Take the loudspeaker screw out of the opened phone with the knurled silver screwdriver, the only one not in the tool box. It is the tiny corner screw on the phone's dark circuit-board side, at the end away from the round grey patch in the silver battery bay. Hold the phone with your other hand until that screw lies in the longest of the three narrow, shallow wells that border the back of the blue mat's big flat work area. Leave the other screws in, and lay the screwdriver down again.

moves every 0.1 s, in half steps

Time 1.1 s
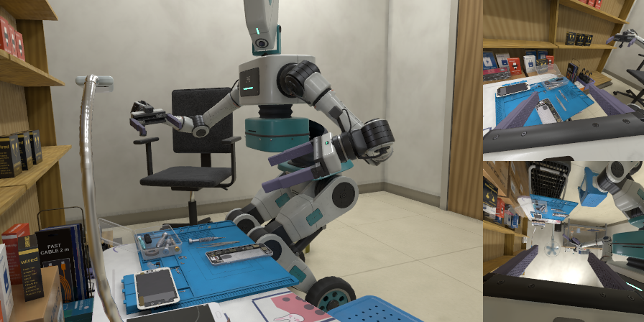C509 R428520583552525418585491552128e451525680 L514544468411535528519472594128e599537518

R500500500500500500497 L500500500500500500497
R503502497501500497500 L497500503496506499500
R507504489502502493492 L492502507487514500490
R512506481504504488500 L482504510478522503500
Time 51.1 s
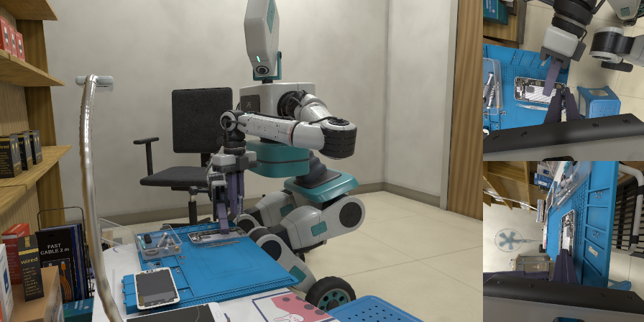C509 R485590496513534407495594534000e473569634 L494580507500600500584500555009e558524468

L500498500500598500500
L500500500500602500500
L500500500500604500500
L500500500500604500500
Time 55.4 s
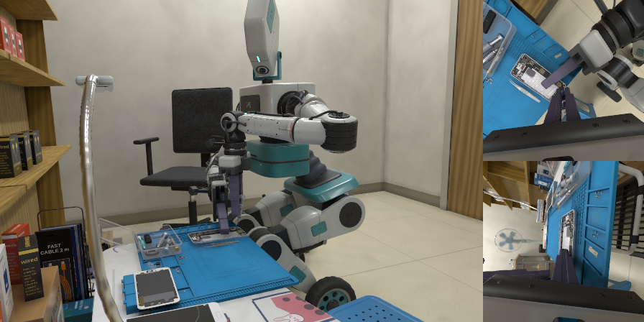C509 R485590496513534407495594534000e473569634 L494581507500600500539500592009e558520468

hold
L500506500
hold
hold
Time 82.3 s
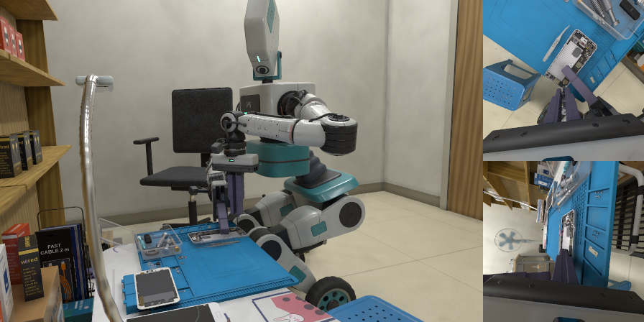C509 R485590496513534407495594534000e473568634 L494581508500600500408500538009e558522468

L500506500500452500500
L500506500500452500500
L502506499500456500500
L500506500500472500500
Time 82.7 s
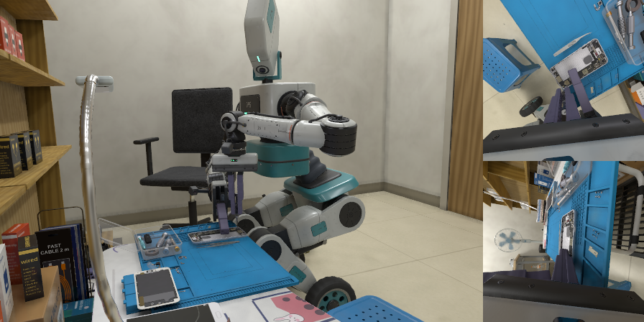C509 R485590496513534407495594534000e473568634 L494581508500600500400500505009e558522468

hold
hold
L500506500502472499500
L500506500502446499500
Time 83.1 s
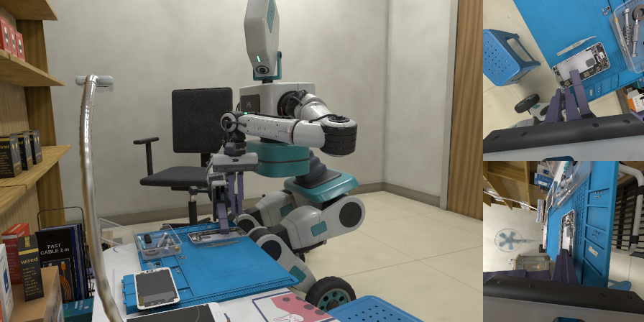C509 R485590496513534407495594534000e473568634 L494581508500600500400500492009e558522468

L500506500499436498500
L500506500499436498500
L500506500500436500500
L502506499500436500500
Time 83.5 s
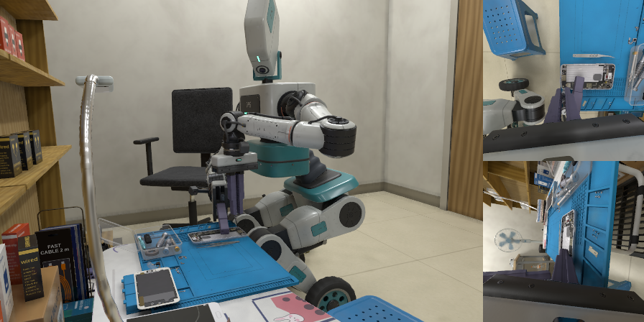C509 R485590496513534407495594534000e473568634 L494581508500600500415500448009e558523468

L500506500500436500500e501494497
L500506500502436499500
L500506500502434499500
L500506500500434500500
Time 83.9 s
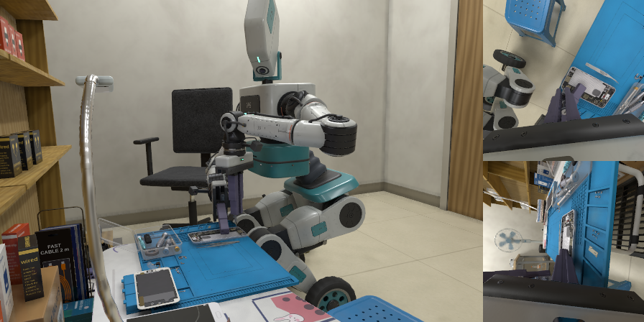C509 R485590496513534407495594534000e473569634 L494581507500600500449500414009e558522468

L500506500499436498500
L500506500500436500500
L500506500500436500500
L502506499502436499500
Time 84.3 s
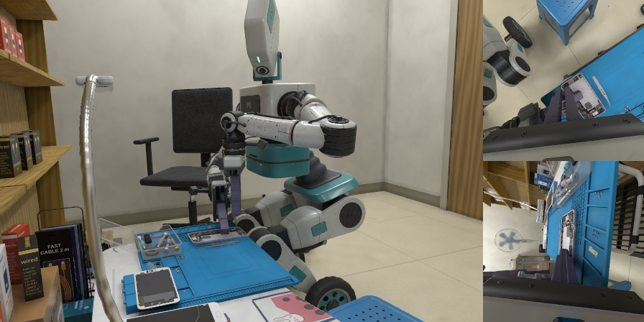C509 R485590496513534407495594534000e473569634 L494581508500600500494500400009e558523468

L500506500502436499500
L500506500500440500500
L500506500500462500500
hold
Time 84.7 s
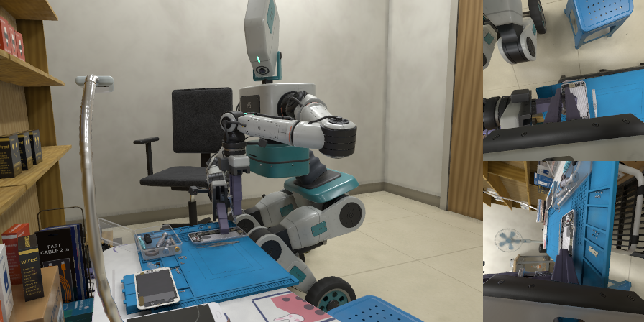C509 R485590496513534407495594534000e473569634 L494581507500600500533500405009e558523468

L500506500500496500500
hold
hold
L500506500502474499500
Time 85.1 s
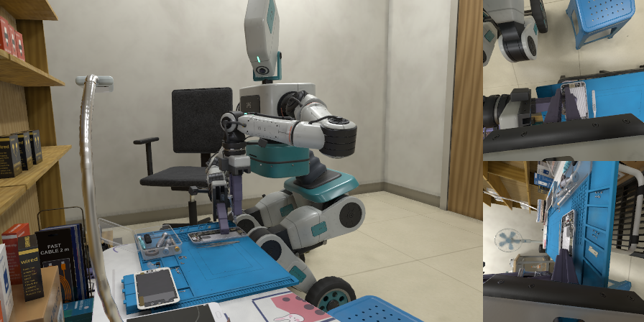C509 R485590496513534407495594534000e473569634 L494581507500600500534500406009e558523468

L500506500502446499500
L500506500500436500500
L500506500500434500500
L500506500500434500500
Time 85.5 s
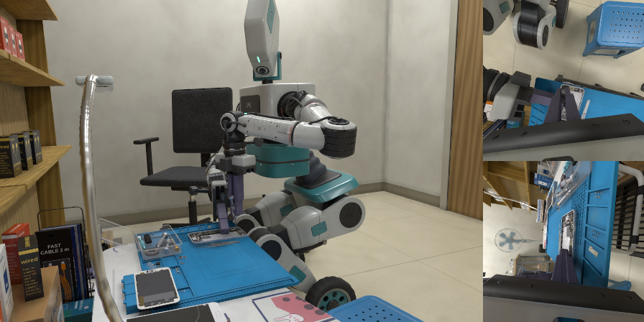C509 R485590496513534407495594534000e473569634 L494581507500600500571500429009e558524468

L500506500500436500500
L502506499500436500500
L502506499502434499500
L500506500502434499500
